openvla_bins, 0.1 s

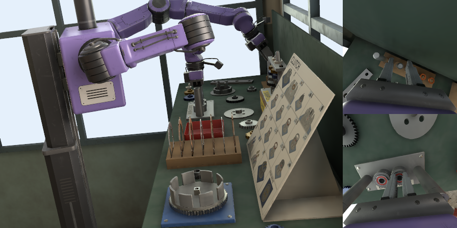R 106 -51 1663, 13 94 30, -9 32 -94, 18. L 413 -237 1855, 63 71 33, 17 28 -94, 35. Base. Camera 1341, -13 -94 -30

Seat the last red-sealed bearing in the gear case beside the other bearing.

128 128 128 128 128 128 102 128 128 128 128 128 128 0 128 128 128
